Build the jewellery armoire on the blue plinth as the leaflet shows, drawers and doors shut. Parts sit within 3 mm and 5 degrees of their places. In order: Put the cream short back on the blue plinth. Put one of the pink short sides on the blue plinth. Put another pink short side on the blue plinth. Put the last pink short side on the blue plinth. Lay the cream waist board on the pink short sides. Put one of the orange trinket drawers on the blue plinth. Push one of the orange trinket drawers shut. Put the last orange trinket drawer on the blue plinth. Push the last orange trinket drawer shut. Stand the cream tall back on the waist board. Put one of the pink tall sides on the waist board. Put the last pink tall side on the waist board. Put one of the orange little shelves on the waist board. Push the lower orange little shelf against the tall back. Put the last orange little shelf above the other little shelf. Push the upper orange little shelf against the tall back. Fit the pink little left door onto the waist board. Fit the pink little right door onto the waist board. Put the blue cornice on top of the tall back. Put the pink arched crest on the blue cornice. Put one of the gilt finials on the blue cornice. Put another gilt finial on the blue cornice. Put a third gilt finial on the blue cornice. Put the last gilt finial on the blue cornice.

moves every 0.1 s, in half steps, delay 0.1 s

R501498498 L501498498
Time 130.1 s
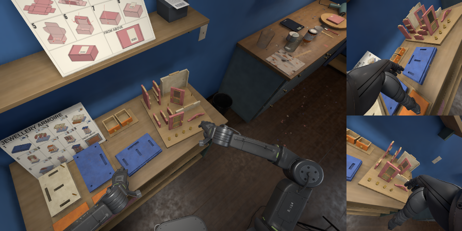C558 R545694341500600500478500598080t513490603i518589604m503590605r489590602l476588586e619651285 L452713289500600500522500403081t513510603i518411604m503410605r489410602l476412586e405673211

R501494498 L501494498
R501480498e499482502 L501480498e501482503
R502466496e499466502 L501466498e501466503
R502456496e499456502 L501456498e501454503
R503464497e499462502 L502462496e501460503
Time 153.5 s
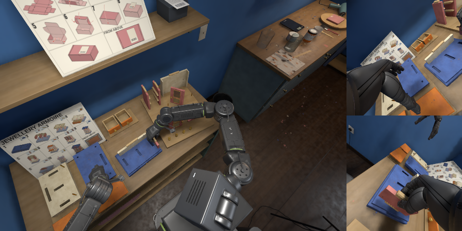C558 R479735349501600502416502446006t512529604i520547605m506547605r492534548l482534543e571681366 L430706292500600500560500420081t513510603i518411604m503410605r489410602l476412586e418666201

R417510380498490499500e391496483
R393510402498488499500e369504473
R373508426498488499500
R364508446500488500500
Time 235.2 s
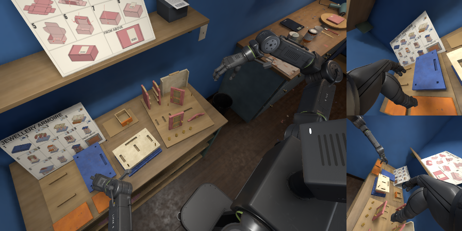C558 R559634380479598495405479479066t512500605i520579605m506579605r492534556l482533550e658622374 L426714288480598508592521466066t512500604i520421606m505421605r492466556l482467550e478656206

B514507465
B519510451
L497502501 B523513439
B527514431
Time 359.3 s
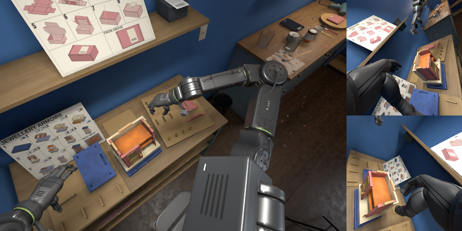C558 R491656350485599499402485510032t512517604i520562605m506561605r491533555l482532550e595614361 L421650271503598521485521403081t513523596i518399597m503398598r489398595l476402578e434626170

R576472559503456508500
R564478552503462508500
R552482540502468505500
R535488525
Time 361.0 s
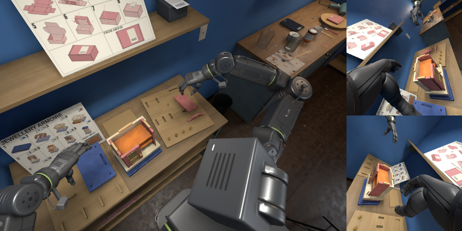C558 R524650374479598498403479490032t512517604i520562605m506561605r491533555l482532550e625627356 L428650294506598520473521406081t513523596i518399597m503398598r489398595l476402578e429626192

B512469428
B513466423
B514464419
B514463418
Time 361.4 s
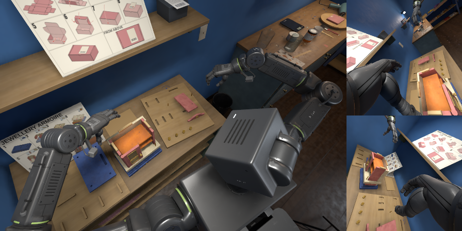C558 R557650387479598502403479510032t512517604i520562605m506561605r491533555l482532550e652627349 L447650328510598519454521414081t513523596i518399597m503398598r489398595l476402578e427626229

B514463416
B514463417
B514464418
B513465421
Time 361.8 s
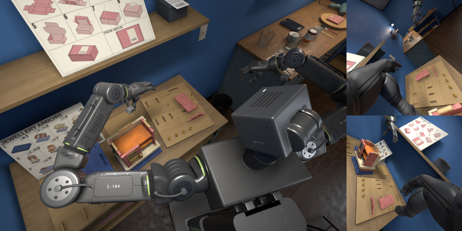C558 R599650395480598507408479534032t512517604i520562605m506561605r491533555l482532550e682627335 L478650365514598515435521427081t513523596i518399597m503398598r489398595l476402578e434626272

B512467425
B512470431
B511473438
B510476446
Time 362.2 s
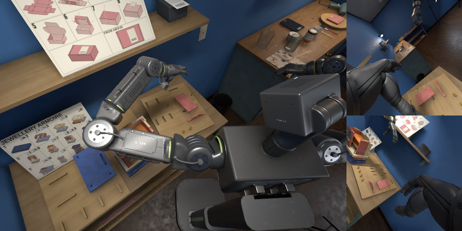C558 R638650393482598511418479553032t512517604i520562605m506561605r491533555l482532550e705627316 L513650389517598512421521443081t513523596i518399597m503398598r489398595l476402578e450626309

B508480455
B507484464
B505489474
B503494485
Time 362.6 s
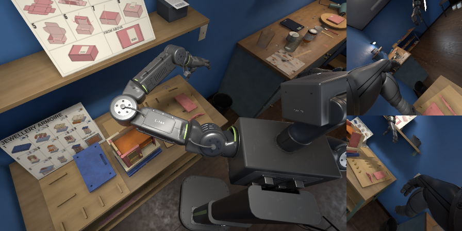C558 R662650387484598513426479564032t512517604i520562605m506561605r491533555l482532550e718627302 L538650401518598510413521454081t513523596i518399597m503398598r489398595l476402578e463626330

hold
hold
hold
hold
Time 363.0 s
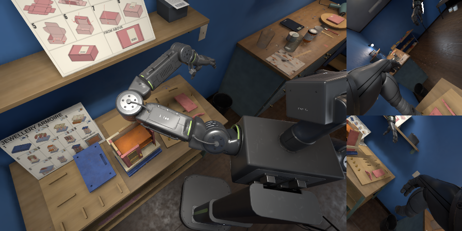C558 R666650386484598514427479565032t512517604i520562605m506561605r491533555l482532550e720627299 L542650403519598509412521457081t513523596i518399597m503398598r489398595l476402578e466626334

R503500499
hold
hold
hold
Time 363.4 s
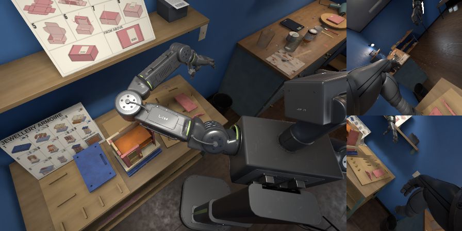C558 R665650386484598514427479565032t512517604i520562605m506561605r491533555l482532550e719627299 L542650403519598509412521457081t513523596i518399597m503398598r489398595l476402578e466626334

hold
L495526506499498502500i500499500r500499499
L494558517497496505500
L492594532498494510500
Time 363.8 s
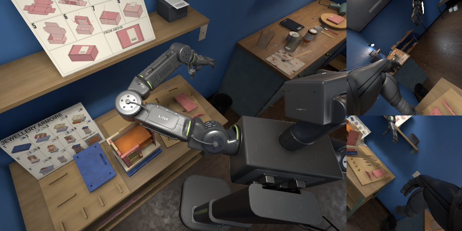C558 R665650386484598514427479565032t512517604i520562605m506561605r491533555l482532550e719627299 L541650403519598509412521457081t513523596i518399597m503398598r489398595l476402578e466626334

L491618540497492512500
L489632543497492512500e512514536
L488638545496492514500
L488642545498492514500
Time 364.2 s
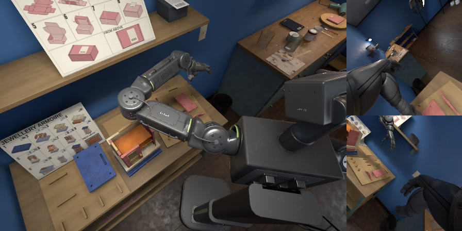C558 R665650386484598514427479565032t512517604i520562605m506561605r491533555l482532550e719627299 L540667409513599508413515453081t513523596i518398597m503398598r489397594l476402578e468627338

L488642545498492514500
L488644545498490514500
L487644547498490514500
L487644547498490514500e539538569
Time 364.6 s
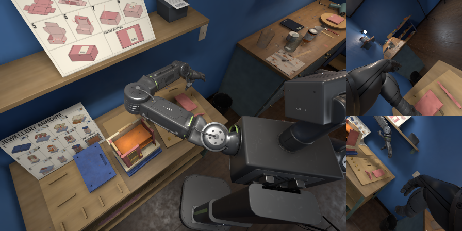C558 R665650386484598514427479565032t512517604i520562605m506561605r491533555l482532550e719627299 L538689416506600506414508449081t513523596i518398597m503398598r489397594l476402578e471629346

L487644547499490513500
L489644548499490513500
L489644548499492513500
L489644548498492514500
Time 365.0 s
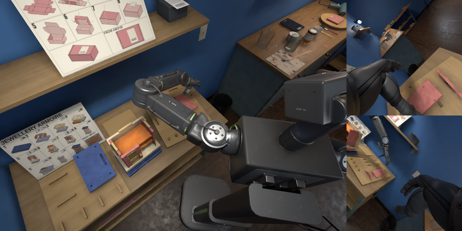C558 R665650386484598514427479566032t512517604i520562605m506561605r491533555l482532550e719627299 L536711424498600504417501444081t513523596i518398597m503398598r489397594l476402578e478635356

L488642550498490514500e571570566
L489640548498490514500e576578559
L488634545499490513500e579586552
L490618535498494510500
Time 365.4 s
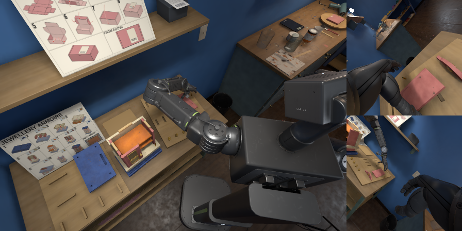C558 R665650386484598514427479566032t512517604i520562605m506561605r491533555l482532550e719627299 L534733432491600501420493441081t513523596i518398597m503398598r489397594l476402578e488645366

L493596525498496508500
L496562514
L498534504501498503500
hold
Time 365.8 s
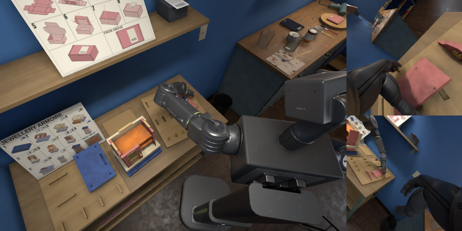C558 R666650386484598514427479565032t512517604i520562605m506561605r491533555l482532550e720627299 L532750437486599499422488439081t513523596i518398597m503398598r489397594l476402578e497657371

hold
hold
hold
L499514497
L499530497
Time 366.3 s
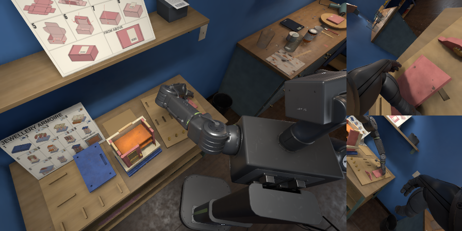C558 R665650386484598514427479565032t512517604i520562605m506561605r491533555l482532550e720627299 L532752437486599499422488438081t513523596i518398597m503398598r489397594l476402578e498659371

L500540496
L500540496
L500528496
hold
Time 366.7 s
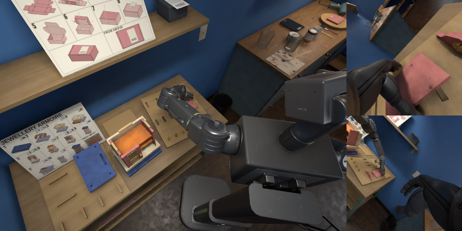C558 R665650386484598514427479565032t512517604i520562605m506561605r491533555l482532550e720627299 L532757437486599499422488438081t513523596i518398597m503398598r489397594l476402578e500663370

hold
hold
hold
L501500498
L501502498
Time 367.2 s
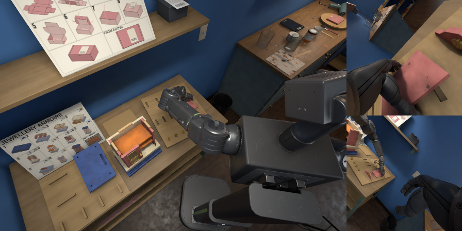C558 R665650386484598514427479565032t512517604i520562605m506561605r491533555l482532550e720627299 L532759436486599499422488438081t513523596i518398597m503398598r489397594l476402578e501665370

L501504498
L499506497
L499506497
L499508497
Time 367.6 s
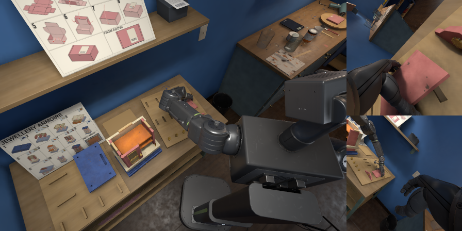C558 R666650386484598514427479565032t512517604i520562605m506561605r491533555l482532550e720627299 L532760437486599499422488438081t513523596i518398597m503398598r489397594l476402578e502666370

L499508497
L499498497
hold
Lm500499501
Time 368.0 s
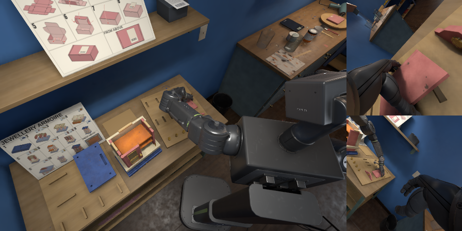C558 R665650385484598514427479565032t512517604i520562605m506561605r491533555l482532550e719627299 L532760436486599500422489438081t513523596i518398597m503398597r489397594l476402578e502667370

Lm500499500
hold
hold
Lt500496503i500508505m500505504r500505503l500505504
Lt500495504
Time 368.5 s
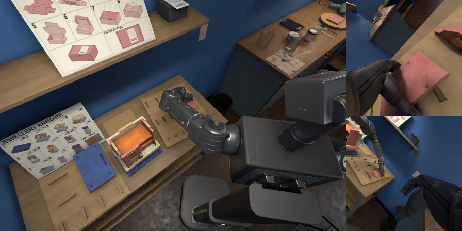C558 R665650386484598514427479565032t512517604i520562605m506561605r491533555l482532550e719627299 L532760436486599500422489438081t513523596i518398597m503397598r489397594l477402578e502666370

Lt500495503i500509505m500506504r500504503l500505504
Li500504501m500508503r500504503l499506504
Lt500502498m500508504r500504503l499506504
Lt500503498m500508503r500505503
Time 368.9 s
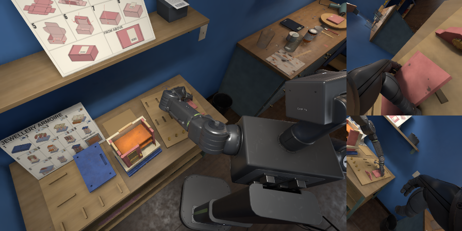C558 R666650386484598514427479565032t512517604i520562605m506561605r491533555l482532550e720627299 L533759437486599500422489438081t513518599i518405601m503400601r490403598l477413586e502666370

Li500500501m500508503r500505503l500504502
L497504497499500502500i500498499m500509503r500505502l500504502
Li500499499r500506501
Lr500501500
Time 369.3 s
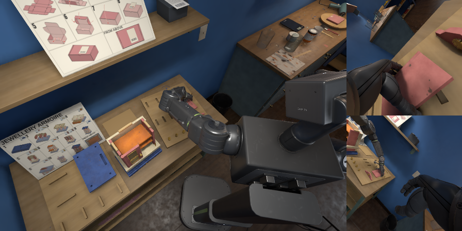C558 R666650386484598514427479565032t512517604i520562605m506561605r491533555l482532550e720627299 L533759437487599501422490438081t513522597i518404601m503402602r490409601l476418589e502666370

Lm501508503r500499500l501503501
Li500498498
Li500498498m501508503r500499500
Lt500496502i500507503m500504501r500501500l500493497
Lt500493503i500509503m500505501
Lt500493503m500506501
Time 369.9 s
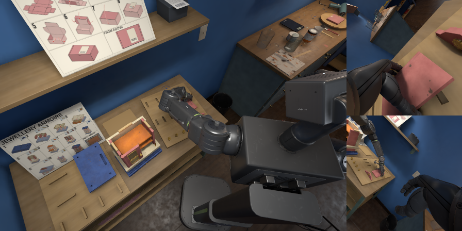C558 R666650386484598514427479565032t512517604i520562605m506561605r491533555l482532550e720627299 L533759437487599501422490438081t513521597i517407603m503403603r489408601l477420589e501666370

Lt500495502
Lt500496502m500506502
Lt500495502i500508503m500506502r500502501
hold
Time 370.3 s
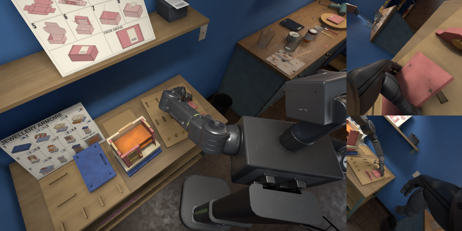C558 R666650386484598514427479565032t512517604i520562605m506561605r491533555l482532550e719627299 L533759437486599501422490438081t513518599i517408603m503404602r489408601l477414587e501666370

Lt500494502i500510504m500507502
Lt500493502i500512504r500503501
hold
Lt500492502i500510503r499491496l498496498
Lr498491496l498497498
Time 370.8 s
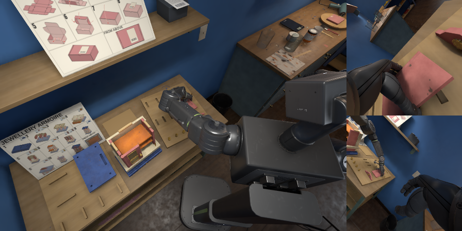C558 R666650386484598514427479565032t512517604i520562605m506561605r491533555l482532550e719627299 L533759437487599501422490438081t513517600i518408603m503406603r489409602l477414587e501666370

Lr498491496
Lt500493502m501503501r499491495l498496498
Ll498494496
Lm501502500l498494496
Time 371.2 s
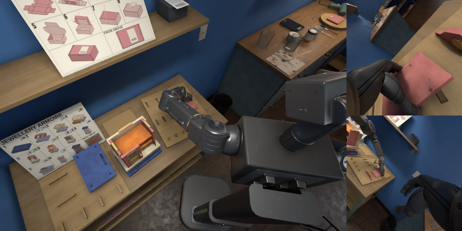C558 R666650386484598514427479565032t512517604i520562605m506561605r491533555l482532550e719627299 L533759437487599501422490438081t513516600i518407603m503407603r487396596l474410584e501666370

Li500508503r500498499l499495496
L497506497
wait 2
L496484498
L497464497497500501500
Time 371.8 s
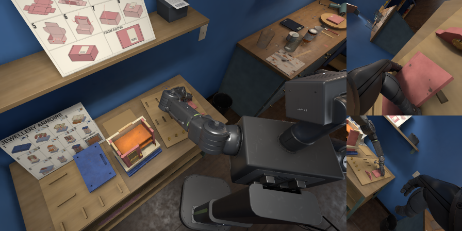C558 R666650386484598514427479565032t512517604i520562605m506561605r491533555l482532550e719627299 L533759437487599501422490438081t513517599i518407603m503407603r487393594l473404580e501666370

L500438496495498496500l499498498
L502422492492496488500
L506412487487494476500
L508408484481492465500
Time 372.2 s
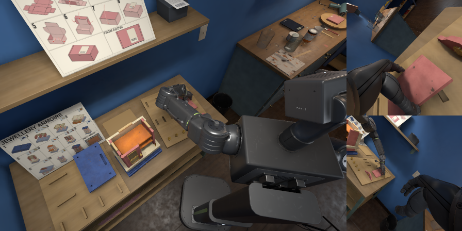C558 R665650386484598514427479565032t512517604i520562605m506561605r491533555l482532550e720627299 L533752436488599499422490438081t513511601i518415606m504408603r487393594l473404580e497660370

L509408484477490459500e463480476
L506432487482492467500e474486484
L503458493
hold
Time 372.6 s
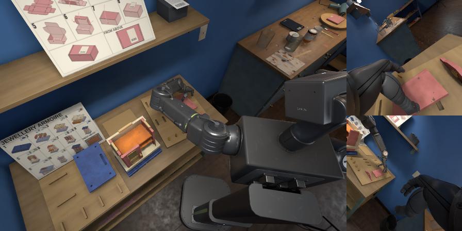C558 R665650386484598514427479565032t512517604i520562605m506561605r491533555l482532550e719627299 L534739434507599489424498435081t513509602i518416606m504408603r487393594l473404580e491656366

hold
L501498498501500498500
hold
hold
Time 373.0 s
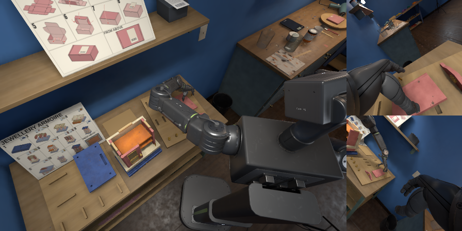C558 R665650386484598514427479565032t512517604i520562605m506561605r491533555l482532550e719627299 L535737434510599487425499434081t513509602i518416606m504408603r487393594l473404580e490656366

hold
L501512503503502503500t500503500i500496499m500497500r501507504l504504503
L501526507506504507500t500511496i500484492m500492496r502507502l504499499
L503538512508504512500t501516493i500482490m500488493r502500497l503496496
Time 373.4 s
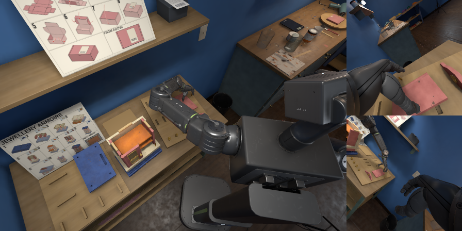C558 R665650386484598514427479565032t512517604i520562605m506561605r491533555l482532550e719627299 L535737434510599488424499434081t513511602i518414605m504407603r488397596l475406581e490656366

L502542514509504513500t498517489i500481488m500487490r501491492l499491491
L504544515511506514500t500512490i500486489m500489492r500490492
L502544514511506514500i500491492m500493494r500494495
L502544514509506513500m500496497l499497496
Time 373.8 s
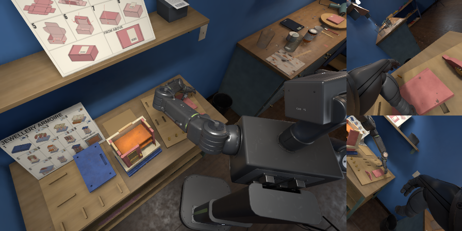C558 R665650386484598514427479565032t512517604i520562605m506561605r491533555l482532550e719627299 L535744437503600492423497437081t513529591i518392592m504392593r489390589l475399575e494659368

L503540512509504513500l499497496
L500530509
hold
Ll499497497
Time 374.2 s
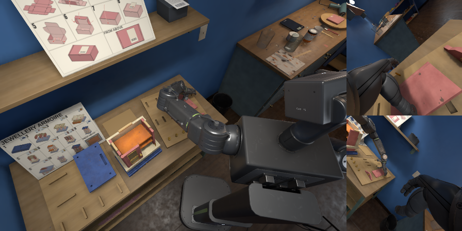C558 R666650386484598514427479565032t512517604i520562605m506561605r491533555l482532550e719627299 L535750439497600496422495438081t513531589i518390590m504389591r489389588l475398574e499663370

hold
Ll499497496
hold
Ll500499499
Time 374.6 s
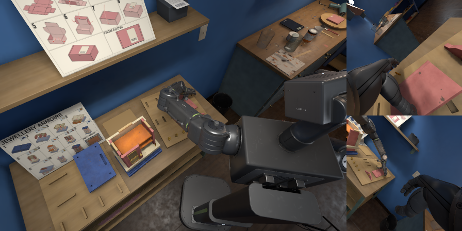C558 R665650386484598514427479565032t512517604i520562605m506561605r491533555l482532550e720627299 L535751439496600497422495438081t513531589i518390590m504389591r489389588l474395570e500664370

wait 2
Li502502503m500502503r498502503l497505506
Lr499502503l498504505
Li501502502m499503503
Li500502502m500504503r500502503l501502502
